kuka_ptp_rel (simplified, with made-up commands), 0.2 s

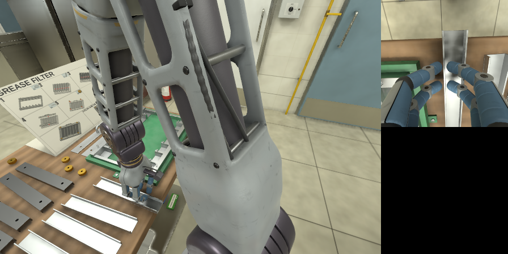R joints 0 17 146 0 18 -111, 601 3 28, 0 0 -100, -36 93 0, 6, tips 18 -11 147, 18 11 147, -18 11 147, -18 -12 147. Torso joints 392. Base. Camera 277 126 535, 53 -58 -62, -74 -67 0

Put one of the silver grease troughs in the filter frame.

PTP_REL {A1 -0.01, A2 0.81, A3 0.01, A4 0.05, A5 -0.75, A6 -0.03}
GRIP(0.6)
SET_thumb({thumb_x 0.0, thumb_y 3.4, thumb_z 0.1})
SET_index({index_x 0.0, index_y -2.4, index_z 0.1})
SET_middle({middle_x 0.0, middle_y -3.4, middle_z 0.1})
SET_ring({ring_x 0.0, ring_y 2.7, ring_z 0.5})
